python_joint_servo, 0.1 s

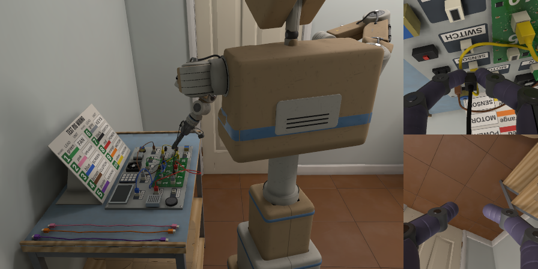R joints 111 43 -112 136 -71 -5 76, 322 -255 231, 17 4 -98, -26 97 0, 26, tips 0 -21 146, 0 21 147. L joints 76 1 -124 45 -76 -16 118, 476 327 64, 15 56 -81, -92 39 10, 6, tips 0 12 145, 0 -11 145. Torso joints 659. Base. Camera -842 430 772, 88 -16 -45, -20 -98 -5
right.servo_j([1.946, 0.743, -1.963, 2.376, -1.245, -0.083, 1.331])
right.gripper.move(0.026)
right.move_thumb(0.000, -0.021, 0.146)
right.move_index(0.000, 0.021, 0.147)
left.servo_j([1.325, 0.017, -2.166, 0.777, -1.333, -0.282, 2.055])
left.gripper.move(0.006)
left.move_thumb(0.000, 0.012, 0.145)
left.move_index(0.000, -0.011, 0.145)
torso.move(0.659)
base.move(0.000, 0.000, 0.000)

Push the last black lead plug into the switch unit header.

right.move_thumb(0.000, -0.022, 0.146)
right.move_index(0.000, 0.022, 0.147)
left.gripper.move(0.000)
left.move_thumb(0.000, -0.002, 0.139)
left.move_index(0.000, 0.009, 0.136)
